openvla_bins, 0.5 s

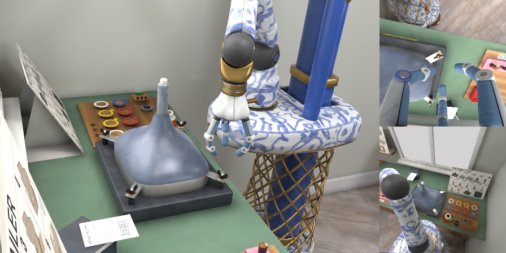R 91 51 1094, -7 89 45, 5 45 -89, 46, tips 0 -24 144, 30 17 147, -30 17 147. Base. Camera 711, 8 -89 -46

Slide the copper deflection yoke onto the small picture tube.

96 50 165 129 105 116 94 128 127 128 128 128 128 128 128 128 128 128 128
